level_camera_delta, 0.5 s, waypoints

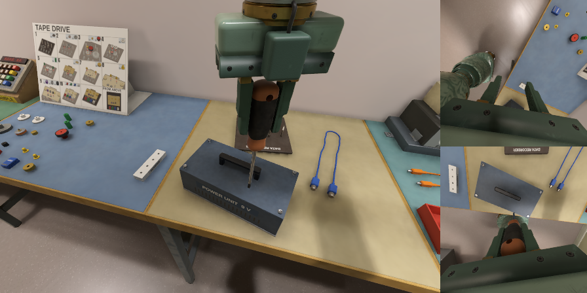R 53 150 208, 1 100 -1, 99 -1 11, 33. L -361 130 234, 1 100 -1, 0 1 100, 50. Base. Head 0 43. Camera 1252, 0 68 73, 100 0 0

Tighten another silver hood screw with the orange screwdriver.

R406500551501396501467 L500500500 B500500500
